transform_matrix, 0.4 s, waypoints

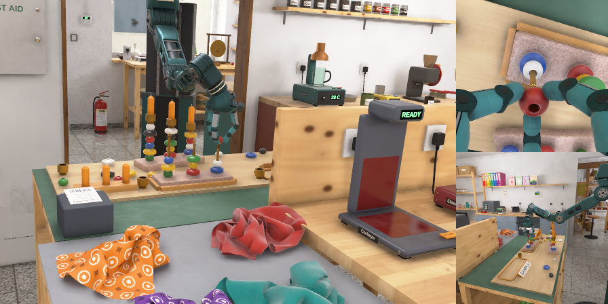R 548 303 155, 0 0 -100, 28 -96 0, 24, tips 0 -19 152, 18 10 152, -18 11 152. Base. Camera 2102 446 525, -96 -7 -26, -9 99 6
matrix: 0.960 0.280 0.004 0.548 0.280 -0.960 0.001 0.303 0.004 0.000 -1.000 0.155; gripper: 0.024; thumb: 0.000 -0.019 0.152; index: 0.018 0.010 0.152; middle: -0.018 0.011 0.152
base: 0.000 0.000 0.000

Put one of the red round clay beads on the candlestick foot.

matrix: 0.960 0.280 0.004 0.547 0.280 -0.960 0.001 0.303 0.004 0.000 -1.000 0.124; gripper: 0.009; thumb: 0.000 -0.004 0.145; index: -0.003 0.001 0.141; middle: 0.002 -0.001 0.140
